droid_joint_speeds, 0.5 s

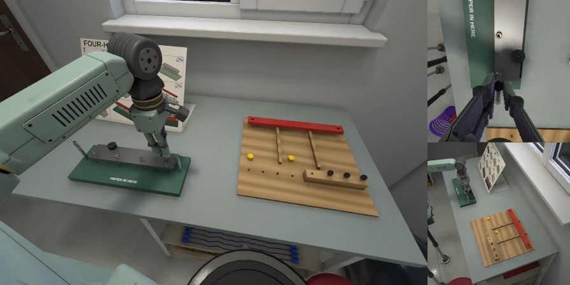R joints -113 105 71 118 67 100 64, 472 307 123, -1 0 -100, 96 29 -1, 12. Torso joints 555. Base. Camera 228 35 504, 62 30 -73, 43 -90 0

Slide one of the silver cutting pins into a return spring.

[0.00, -0.03, 0.04, 0.03, 0.04, -0.03, -0.01, 0.94, 0.000, 0.000, 0.000, 0.000]
